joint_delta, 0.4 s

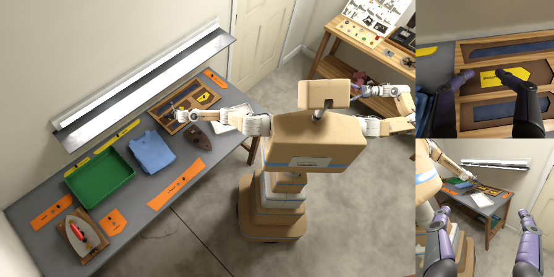R joints 36 72 -28 94 -58 59 132, 368 -283 332, 9 98 -17, 99 -10 -4, 126, tips 0 -74 146, 0 74 147. L joints 46 16 93 69 5 -55 20, 383 762 75, 58 48 -66, 64 -77 0, 39, tips 0 28 146, 0 -27 147. Torso joints 540. Base. Camera -779 470 1684, 51 2 -86, 3 -100 0

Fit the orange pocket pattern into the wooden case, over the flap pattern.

R503499498498499500499500 L503560634481345443471501t500500500i500499500 B500500500
